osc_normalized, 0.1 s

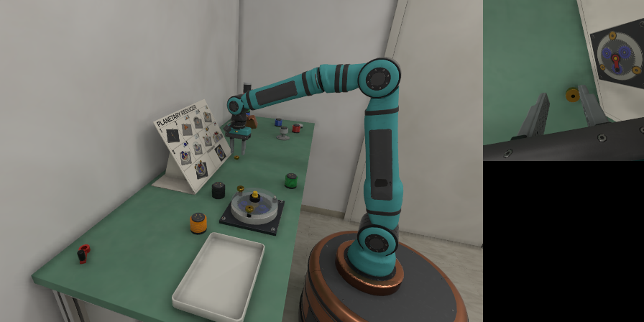R 709 -90 51, -1 1 -100, 100 0 -1, 44. Camera 282 969 537, 32 -85 -42, -93 -37 4

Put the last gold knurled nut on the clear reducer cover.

[0.012, -0.023, -0.015, 0.000, 0.000, 0.000, 0.20]
